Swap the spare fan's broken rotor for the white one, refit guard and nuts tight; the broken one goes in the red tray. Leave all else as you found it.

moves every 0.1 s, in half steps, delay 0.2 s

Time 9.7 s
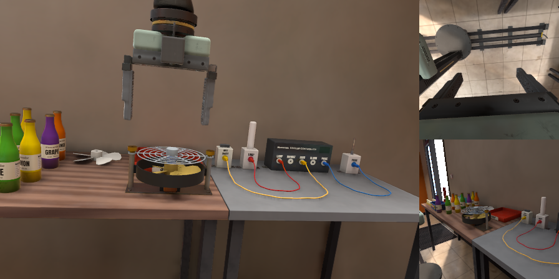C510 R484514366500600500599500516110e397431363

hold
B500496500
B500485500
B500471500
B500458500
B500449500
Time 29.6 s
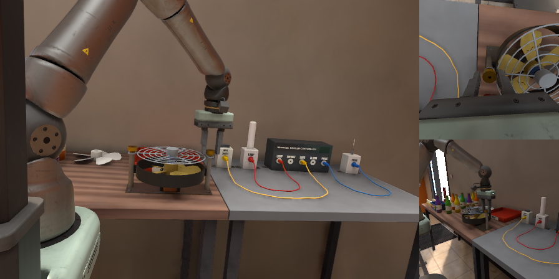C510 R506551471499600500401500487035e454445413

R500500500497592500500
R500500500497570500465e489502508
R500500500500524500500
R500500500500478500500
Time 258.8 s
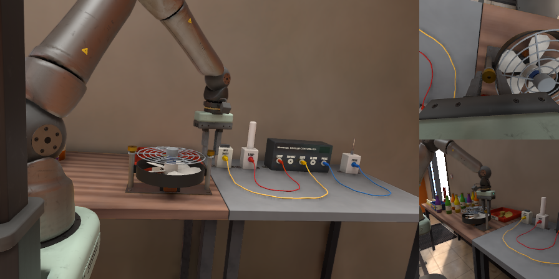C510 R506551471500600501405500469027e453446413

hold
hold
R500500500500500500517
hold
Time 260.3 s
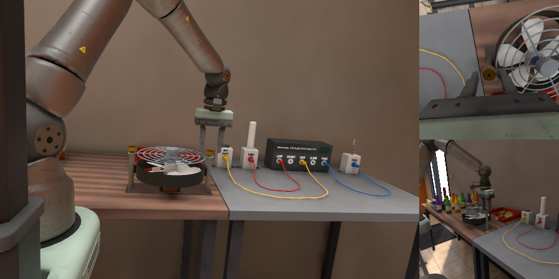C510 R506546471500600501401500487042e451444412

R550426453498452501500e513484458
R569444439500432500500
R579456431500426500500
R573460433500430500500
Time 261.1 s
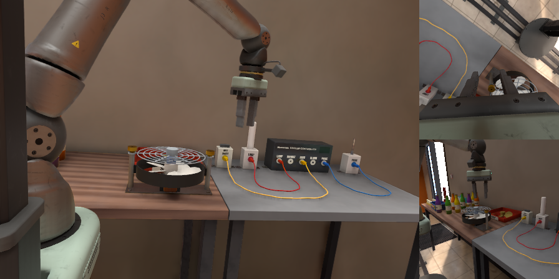C510 R528523450500600501436500423042e458440398

hold
hold
hold
hold
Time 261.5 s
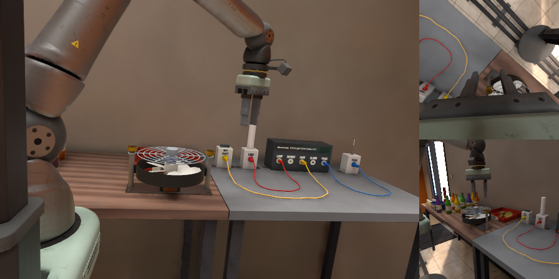C510 R530523449500600500440500420042e459440398

hold
hold
hold
hold
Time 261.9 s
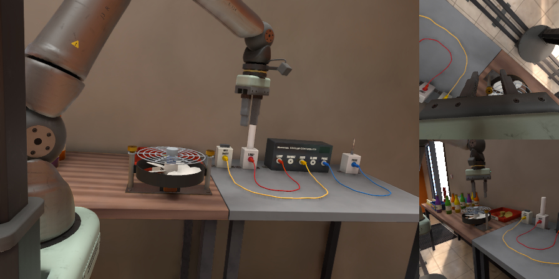C510 R530523449500600500440500420042e459440398

hold
hold
hold
hold
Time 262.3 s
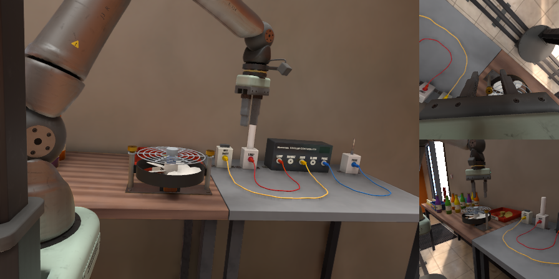C510 R530523449500600500440500420042e459440398

done
